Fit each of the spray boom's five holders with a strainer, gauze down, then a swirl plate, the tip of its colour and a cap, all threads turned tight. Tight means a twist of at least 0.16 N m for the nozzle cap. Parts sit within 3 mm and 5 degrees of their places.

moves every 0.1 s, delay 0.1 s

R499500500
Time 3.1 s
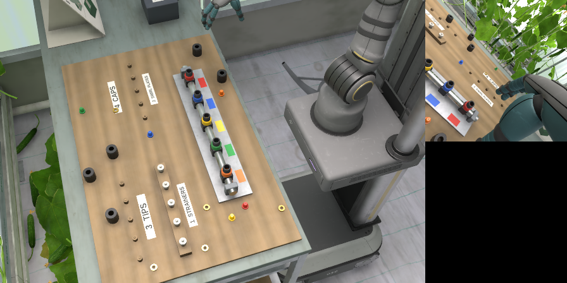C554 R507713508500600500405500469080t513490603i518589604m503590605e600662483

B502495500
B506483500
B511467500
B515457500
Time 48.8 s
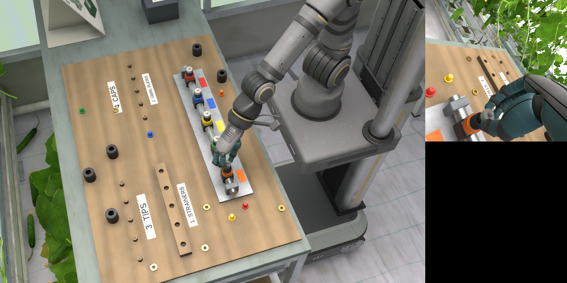C554 R509751419500600495427496432010t513526604i520550605m505548605e576662484

R499506500
R499503500
hold
hold
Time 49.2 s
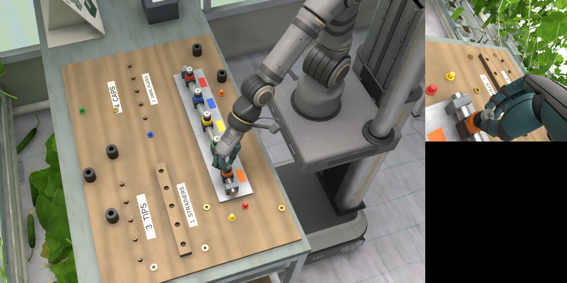C554 R509752419500600495427496432010t513526604i520550605m505548604e575662483

R499501500500501500500t501505499i499496499m500499500
Rt500501500i500499500m500500501
R499500500t500499500i500501500m500501500
R500499500t500499500i500502500m500502500
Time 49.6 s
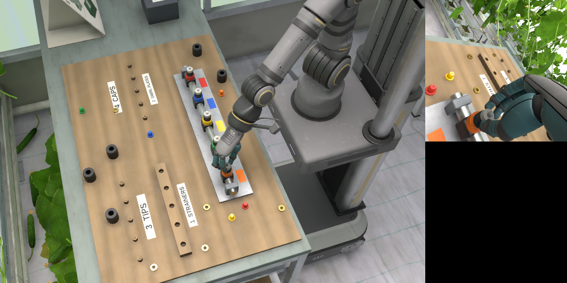C554 R509752419499600495426496433012t513525605i521551606m505548604e575662483

R500496501t500498500i500502500m500504500
R500491501t500497500i500503500m500504500
R499485501t500492500i500509500m500511501
R499481500t500489500i499513500m500514501
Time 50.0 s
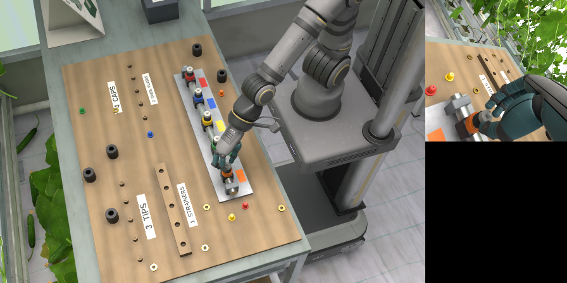C554 R509750419499600495426496433020t513521605i521555606m505553605e576662484

R499482500t500492500
R499484500
R499490501m500503500
Rt500499500
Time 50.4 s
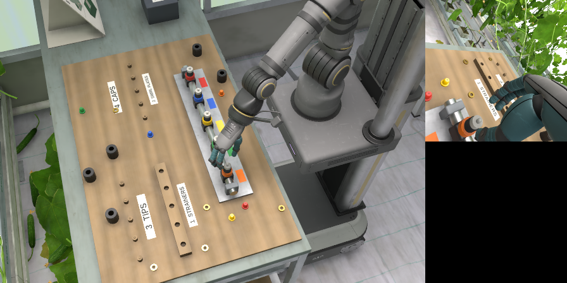C554 R509745419499600495426496433039t513514605i520566606m505565605e579662486

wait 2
Ri500499500
hold
Rt500499500i500501500m500499500
Rt500494501i499507501m499491496
Rt500486500i496515500m499478483
Rt500480499i494520498m499473467
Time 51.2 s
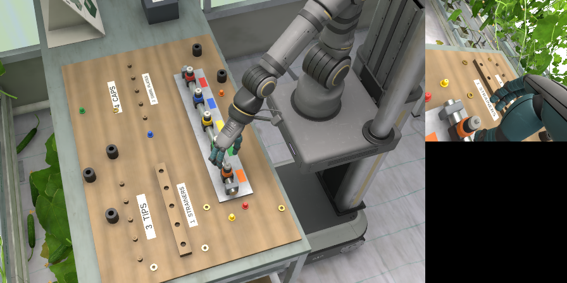C554 R509744419499600495426496433044t512508605i519573607m505556600e579662486

Rt500482498i495516497m500482467
Ri498510498m500493476
Ri498504499m501497490
Rm501498494
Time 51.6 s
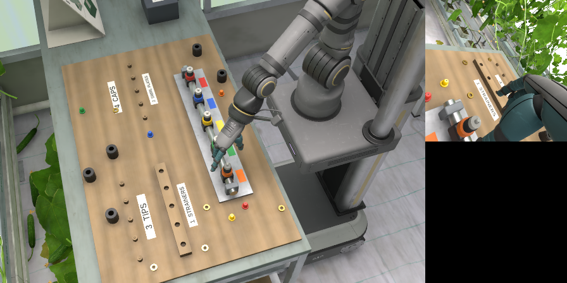C554 R509744419499600495426496433060t512490603i514589604m505537566e579662486

Rm501499496
R499498498t500505501i499494502
R498496495500499500500t501509500i500490499
R495497486500496500500t500511495i500488496
